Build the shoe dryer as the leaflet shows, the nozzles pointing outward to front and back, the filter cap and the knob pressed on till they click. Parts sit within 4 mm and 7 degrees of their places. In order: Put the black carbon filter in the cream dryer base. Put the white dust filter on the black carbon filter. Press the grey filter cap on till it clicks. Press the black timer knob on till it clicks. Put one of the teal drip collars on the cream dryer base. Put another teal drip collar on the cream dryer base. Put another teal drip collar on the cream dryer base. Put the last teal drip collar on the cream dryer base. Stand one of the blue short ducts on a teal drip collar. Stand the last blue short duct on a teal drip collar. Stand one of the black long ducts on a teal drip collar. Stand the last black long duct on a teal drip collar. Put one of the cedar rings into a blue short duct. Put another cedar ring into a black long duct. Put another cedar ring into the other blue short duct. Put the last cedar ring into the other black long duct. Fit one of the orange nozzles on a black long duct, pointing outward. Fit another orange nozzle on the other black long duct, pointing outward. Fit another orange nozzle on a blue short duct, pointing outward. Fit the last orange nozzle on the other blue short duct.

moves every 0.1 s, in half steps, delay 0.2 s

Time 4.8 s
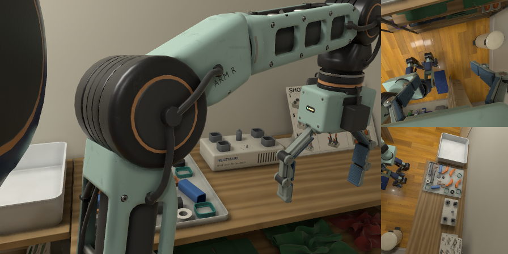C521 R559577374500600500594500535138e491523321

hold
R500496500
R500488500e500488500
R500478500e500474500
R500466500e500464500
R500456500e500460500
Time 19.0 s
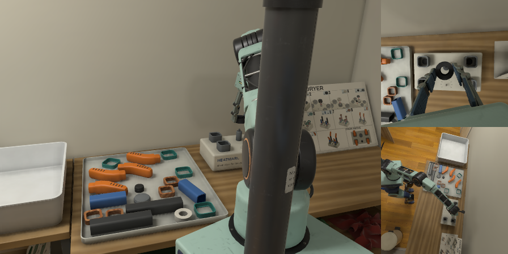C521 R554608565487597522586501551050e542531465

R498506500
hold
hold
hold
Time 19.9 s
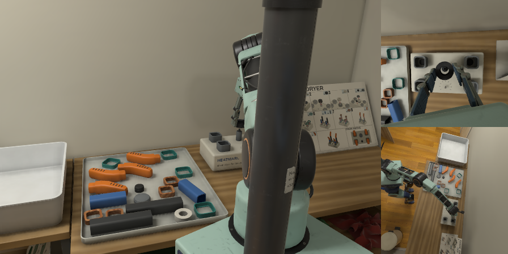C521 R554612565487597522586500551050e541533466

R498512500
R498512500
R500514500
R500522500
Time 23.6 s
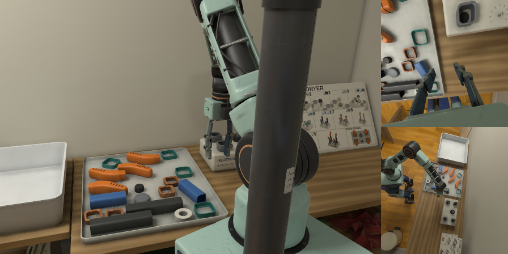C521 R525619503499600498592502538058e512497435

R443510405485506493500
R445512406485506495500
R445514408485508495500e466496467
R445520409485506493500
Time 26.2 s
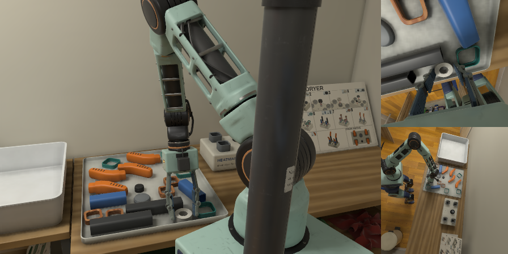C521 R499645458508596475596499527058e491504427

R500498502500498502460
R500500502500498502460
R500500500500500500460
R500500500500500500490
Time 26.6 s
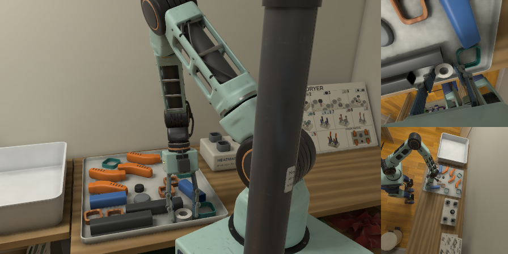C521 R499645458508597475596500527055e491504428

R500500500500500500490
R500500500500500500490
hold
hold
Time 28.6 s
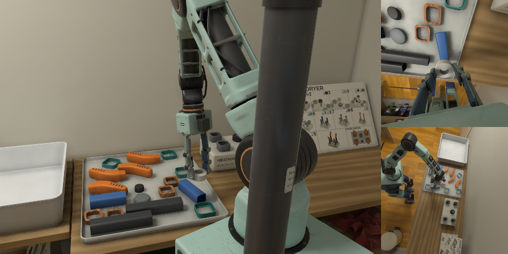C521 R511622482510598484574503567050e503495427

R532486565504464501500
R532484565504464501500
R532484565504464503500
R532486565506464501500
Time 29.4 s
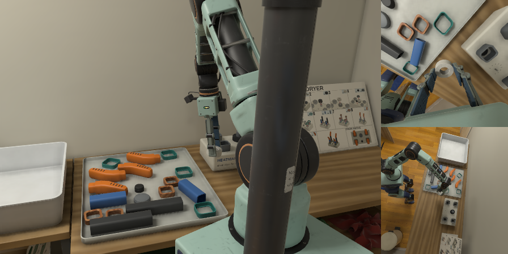C521 R525616510513599496527501596050e513499438

R532486563504464499500e521518527
R532484565504464499500
R532486563503464496500
R532484565503464496500
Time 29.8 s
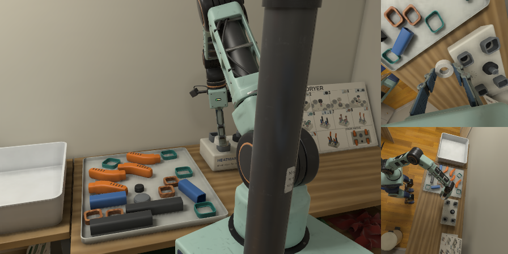C521 R532612525515599501500499600050e517504444

R532486565503464496500
R532486565505464497500
R532486565505464495500
R532488563503464495500
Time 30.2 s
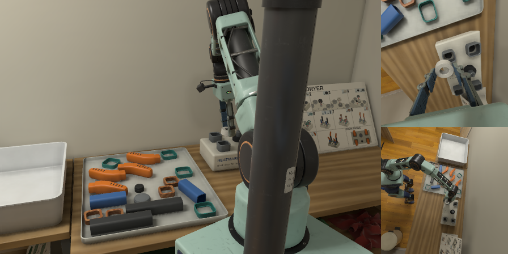C521 R540609539516598507472498596050e523509451

R534490566503464495500
R534492566503464495500
R532496563504466493500
R529502561504468493500
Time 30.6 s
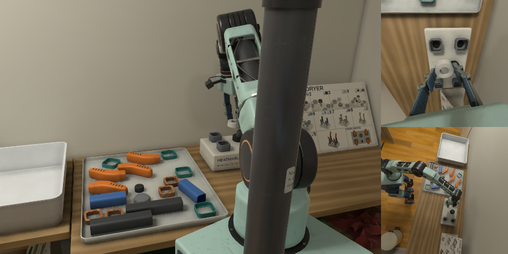C521 R547607553517598513447499585050e529518458

R523516547503474495500
R516528532503482496500
R509528518
R503524507
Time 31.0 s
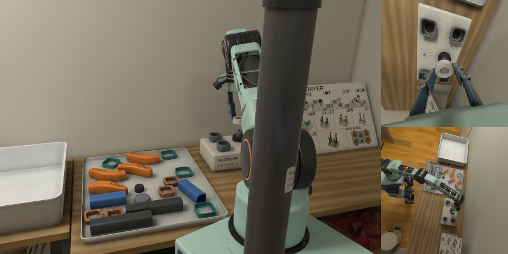C521 R553609565519597517430501571050e535530465

R500514500
hold
hold
hold
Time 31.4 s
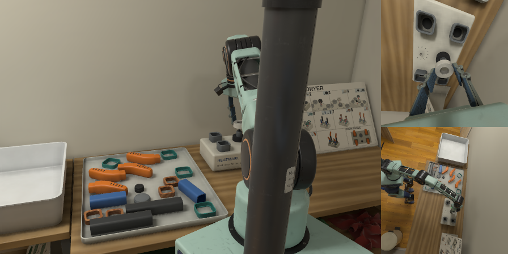C521 R553613566519596519428500570050e536533466

R500502500
hold
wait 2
R500504500
R500510500
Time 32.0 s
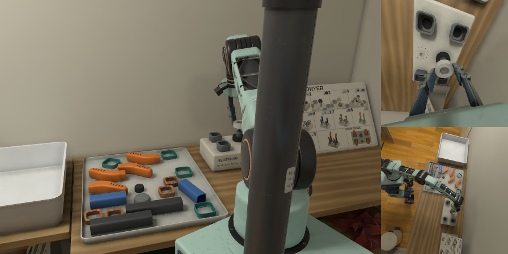C521 R553613566519596519428500570050e535533466

R500514498
R500514498
R500514500
R500516502
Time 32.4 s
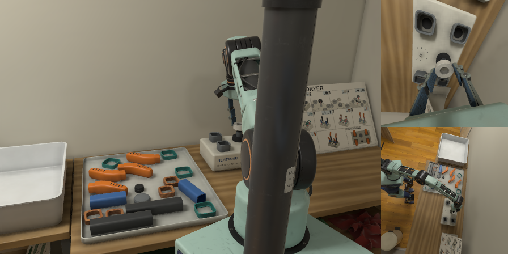C521 R553615566519596518428501570050e535534466

R500522502
R500528500
R500528498
R500524500
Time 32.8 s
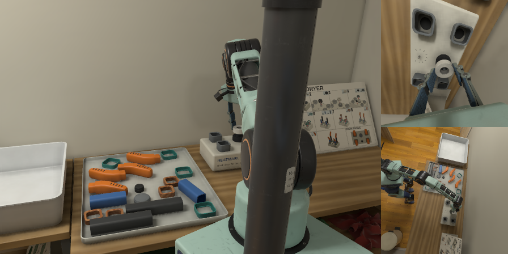C521 R553619566519596518428501570050e535535467

R500512500
hold
hold
R500504500500500500519
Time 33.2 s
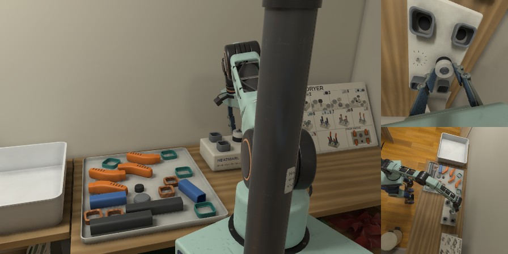C521 R553623566519596519428500570050e535537467

hold
hold
R500500500
hold
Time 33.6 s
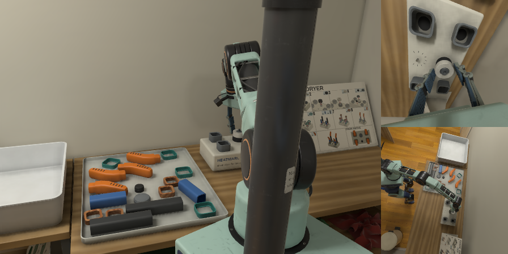C521 R553624566519596519428500570064e535537467

hold
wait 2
R490482490
R476466477
R456464457
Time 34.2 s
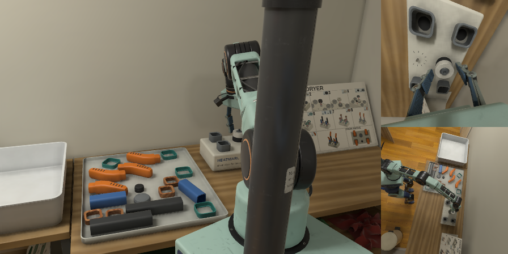C521 R553623566519596519428500570070e535536467

R439476439e453422458
R427488428e446426453
R423494424498500500500e451436451
R425502424e454446454
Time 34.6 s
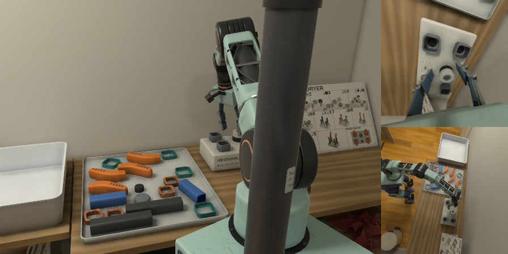C521 R543617555519596519428500570070e529522460

R423506426498500500495e456454455
R423508426e458462457
R423508426e458468455
R423508424e460472455
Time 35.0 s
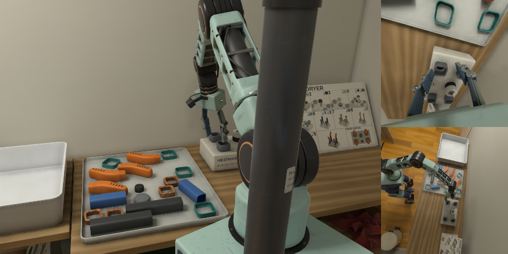C521 R526617539519596520428500570065e518509449

R423510426e462476458
R423508426e462478458
R425508426e462482456
R425510424e464484456
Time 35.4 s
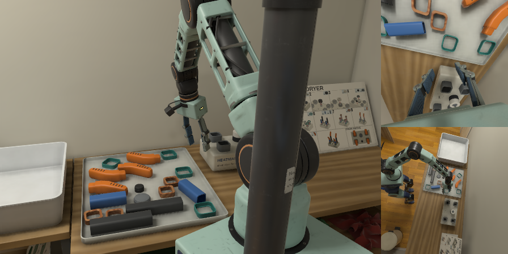C521 R509619523519596519428500570065e509502439

R423510426e465486458
R423508426e465490458
R421508423e466492457
R423510424e465496458
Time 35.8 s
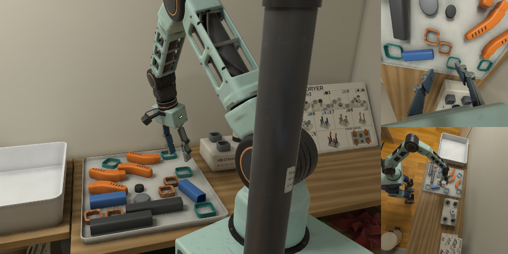C521 R492621506519596519428500570065e501498429

R425514426e467500463
R427520428e466504467
R432526431e463510470
R451536451e467516483
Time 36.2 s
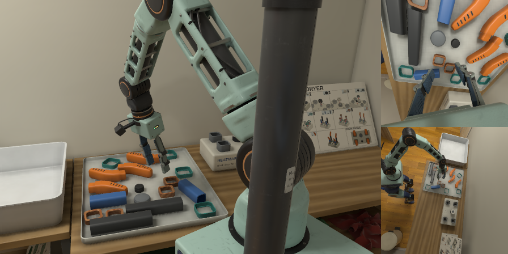C521 R475624490519596519428500570065e493497420

R469542469e472520497
R486536487e483518505
R495524497e491512506
R500512500e497506505
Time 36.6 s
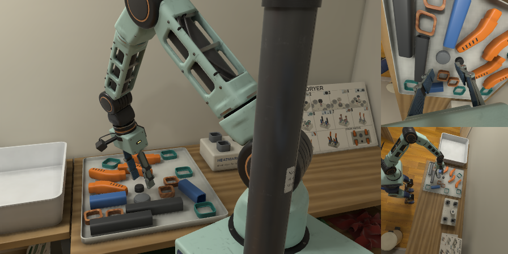C521 R465631481519596519428500570065e486500416

Re499502504
R500502500
hold
hold
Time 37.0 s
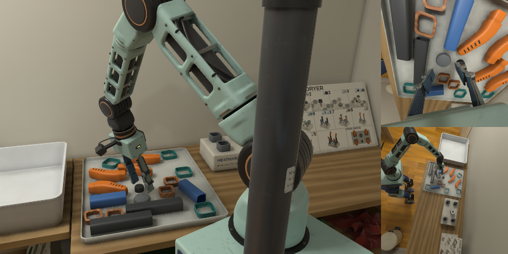C521 R465634481519596519428500570065e484502416

hold
R500514500500496500500
R498530500500492502500
R498542500
R500544500
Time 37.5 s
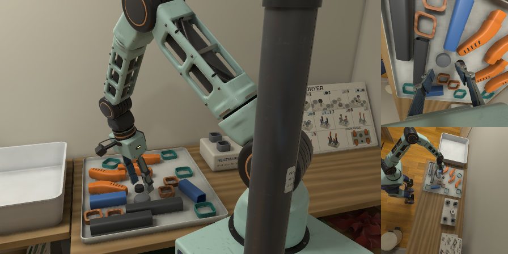C521 R465635481518596519428500569065e484503417

R500536500
R500526500
R500512500
hold
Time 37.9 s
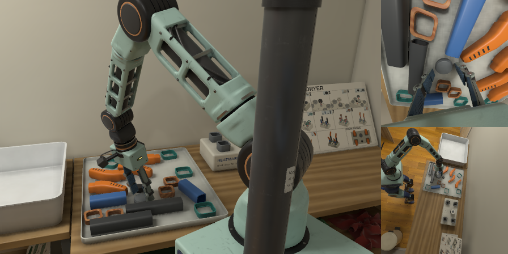C521 R465644481517597519426500567065e481507420

hold
R500498500500498500460
R500500500500498500460
R500500500500500500460
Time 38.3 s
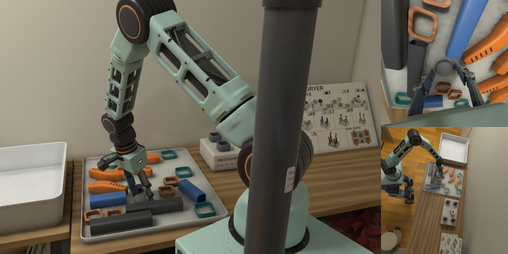C521 R465645481517597519426500567065e480508420

R500500500500500500460
R500500500500500500490
R500500500500500500490
R500500500500500500490
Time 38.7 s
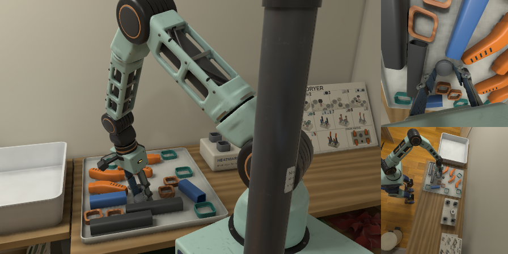C521 R465645481517597520426500567052e480508420

hold
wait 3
R504480503
R510460510
R529448528
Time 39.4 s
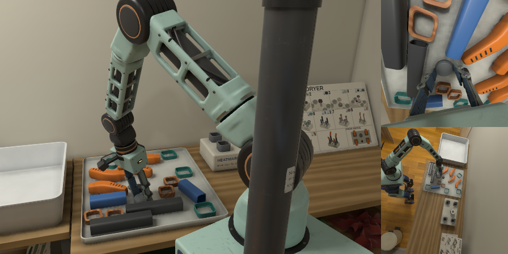C521 R465645481517597519425500567052e480508420

R548450546
R560456559e539480520
R566460566500502500500
R570466569
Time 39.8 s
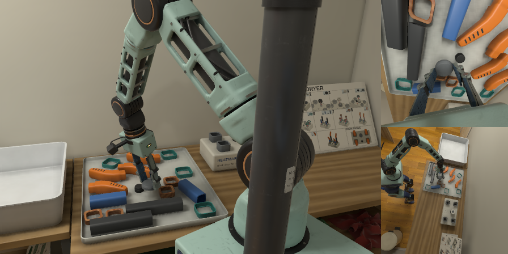C521 R472634488517597519425500567052e488502421

R571470571
R571472571
R571472571
R571474571502502498500
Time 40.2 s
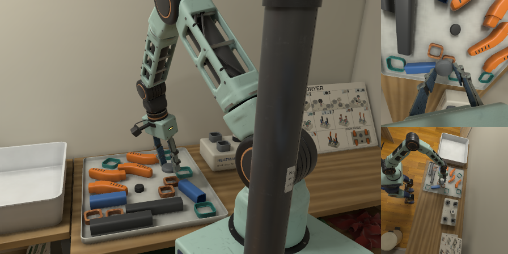C521 R488627503517597519426500567052e497500428

R570474569
R571474571
R573474572e536514534
R571474571500502500500e534516533
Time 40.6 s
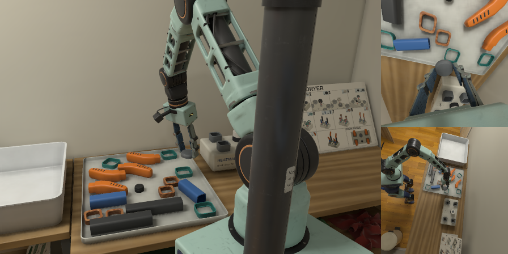C521 R502622516518597519427500568052e506500435

R572472569e536518536
R571472571e538522536
R571474571e539526538
R571474571e539530538
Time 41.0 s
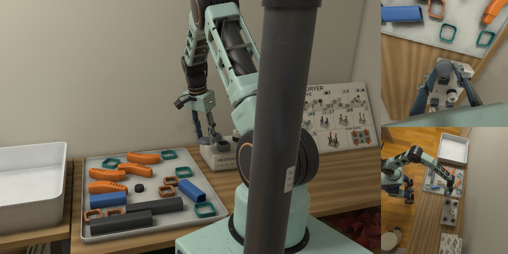C521 R520615533518597518427501569052e514504443

R573474572e539536540
R573476572502502500500
R572478569
R572486569
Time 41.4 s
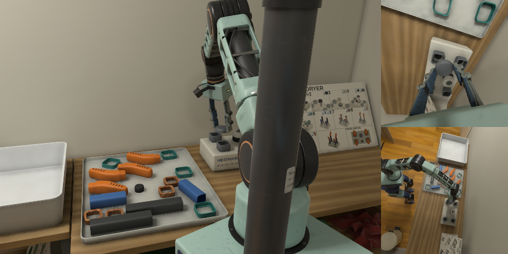C521 R536609549518597518427501569052e523511452

R566494566
R549512549
R533526531
R513528515
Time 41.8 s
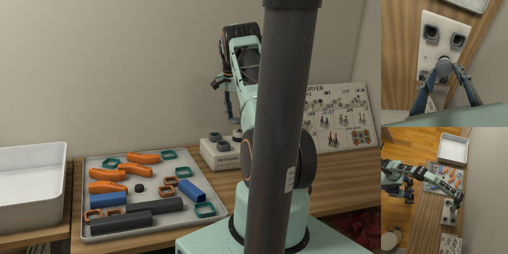C521 R550607563518597518428501569052e533525462

R503522507
R498512502
hold
R500500500
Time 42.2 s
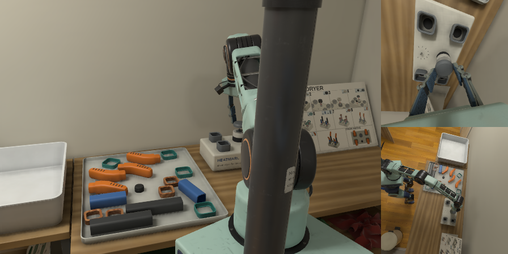C521 R553612566518597519428500569052e536532466

hold
hold
R500508500
R500514500
R500516500
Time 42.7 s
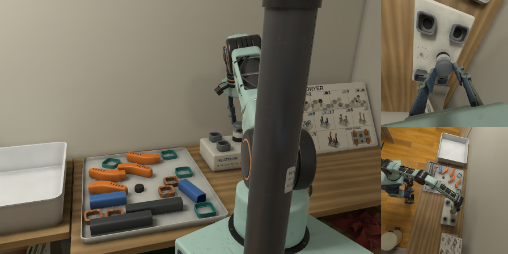C521 R553613566518597519428500569052e536532466

R500516500
R500516500
R500520500
R500522500
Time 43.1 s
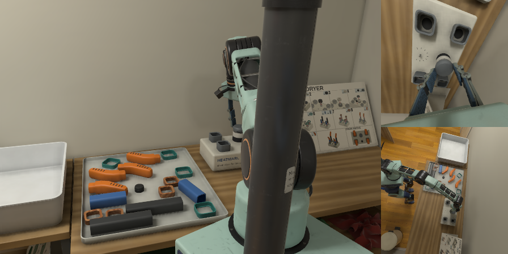C521 R553616566518597519428500569052e536534466

R500526500
R500526500
hold
hold
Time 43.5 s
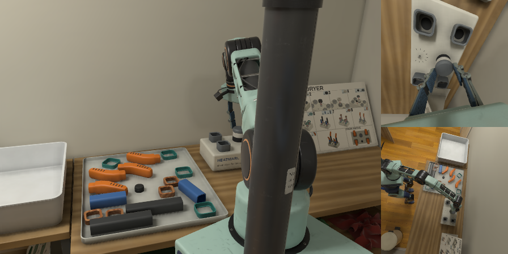C521 R553618566519596520428500569052e535534466

R502518500
R502510500
R502502500
R500496500
hold
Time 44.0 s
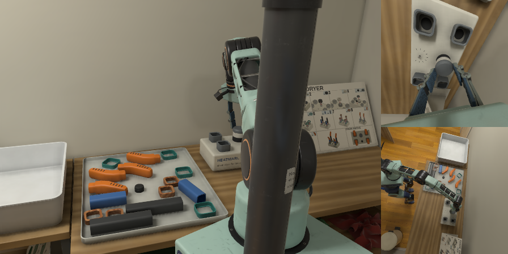C521 R553618566518596519428500569052e535534466

hold
R502494500500500500520
hold
hold
hold
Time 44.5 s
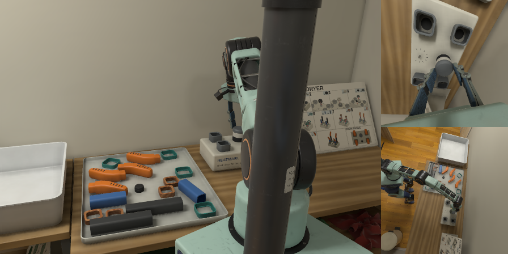C521 R553618566518597519428500569052e536534466

hold
hold
hold
hold
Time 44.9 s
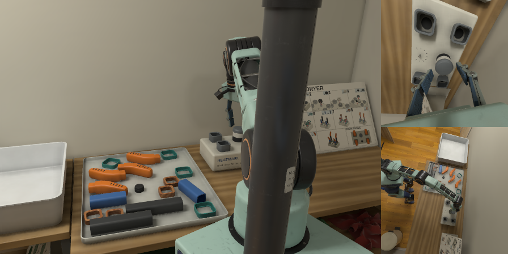C521 R553617566518597519428500569072e536534466

R490486490
R478470479498500502500
R454468462
R436480451497500504500
R422490442495500503500
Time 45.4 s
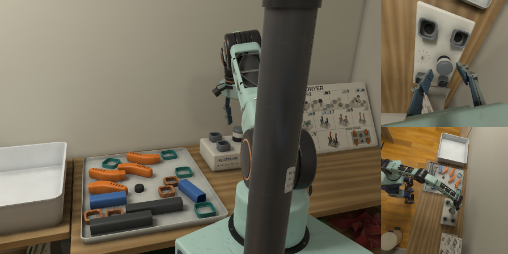C521 R550613563517597518428500569072e534529464

R421500437495502505500
R417508437493500505500e458460467
R418510439493500505476e457468469
R418514439493500505500
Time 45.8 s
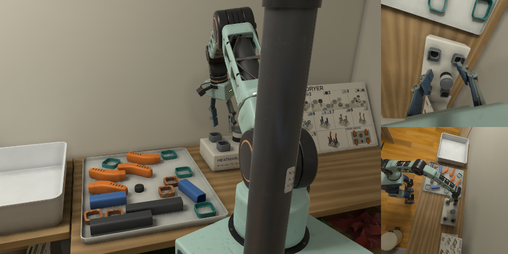C521 R533612550514598516428499570072e527516457

R420514439493500505500
R418514439495500505500
R418516439495500505500
R417516437493500505500
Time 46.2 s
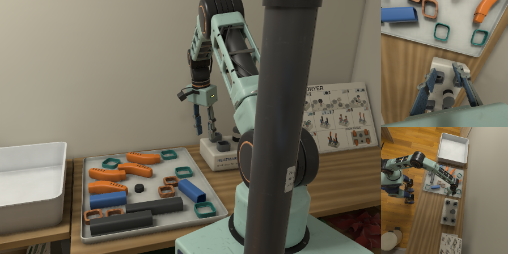C521 R515614537511599512428500569048e518509450

R420514439493500505500
R418514439493500505500
R418514439495500505500
R418514439495500505500
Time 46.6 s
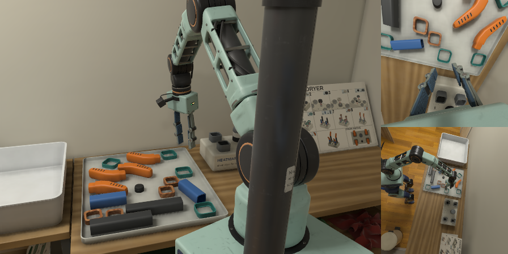C521 R497618523508599508428500570048e512505444

R419516437493500505500e466498477
R420518439493500505500
R418522439495500505500
R423526444495500505500
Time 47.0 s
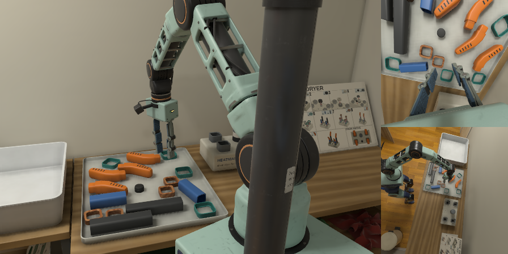C521 R479621510504600504428500570048e506504439

R429532447495500505500
R450538464
R472540478498500502500
R490534490
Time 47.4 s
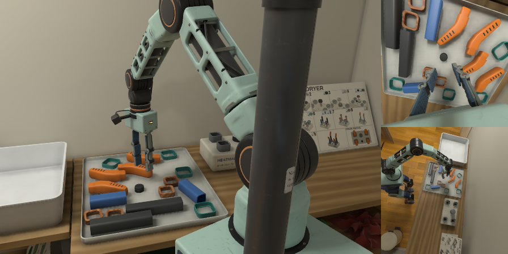C521 R463627498501600501428500570048e499505436

R496524497
R500512500
hold
hold
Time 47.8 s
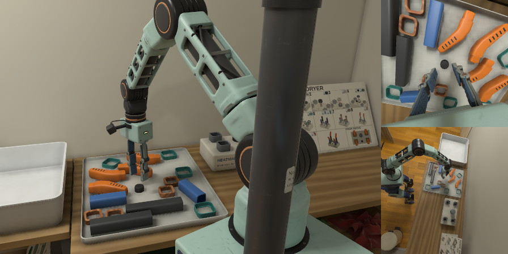C521 R461634496501600500428500570048e496509437

R500500500
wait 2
R500518500
R500536500
R500544500
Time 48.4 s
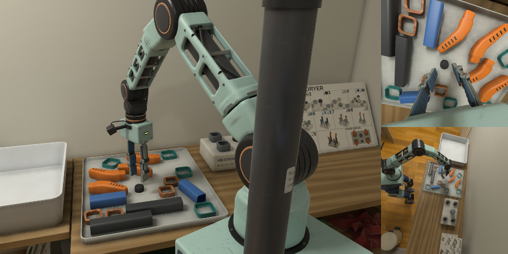C521 R461634497501600501428500570048e496509438

R500542500
R500534500
R500526500
R500512502
